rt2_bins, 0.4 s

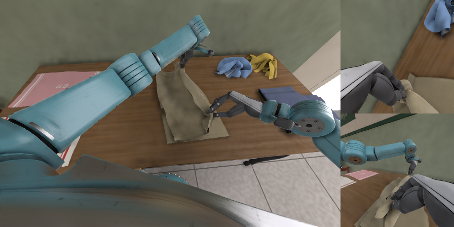R 404 -73 952, -24 67 -70, 86 48 16, 0, tips 15 39 124, 22 51 126, 7 52 125. L 707 96 917, -5 24 -97, -99 -16 1, 0, tips 16 -29 124, 20 -42 123, 5 -41 122. Base. Head 15 58. Camera 156 18 1293, 51 14 -85, 26 -97 0

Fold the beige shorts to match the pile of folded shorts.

0 130 121 125 134 131 127 255 128 128 128 128 128 128 128 128 128 128 128 126 129 128 129 255 128 128 128 128 128 128 128 128 128 128 128 128 128 128
